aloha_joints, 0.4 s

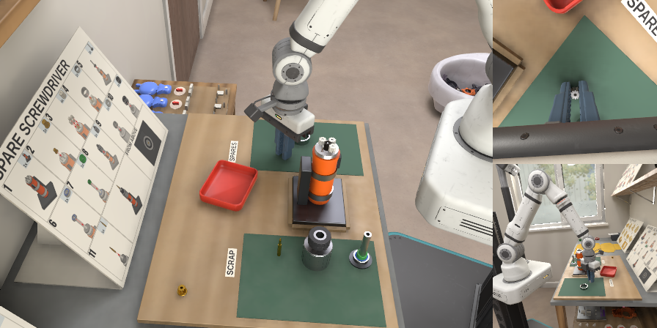R joints -25 30 123 0 27 -42, 456 183 32, 0 0 -100, 92 -39 0, 10. Torso joints 450. Camera 201 911 734, 31 -65 -70, -90 -43 1
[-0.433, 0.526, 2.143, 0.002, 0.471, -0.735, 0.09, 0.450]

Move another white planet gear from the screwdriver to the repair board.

[-0.433, 0.530, 2.143, 0.003, 0.467, -0.736, 0.18, 0.450]
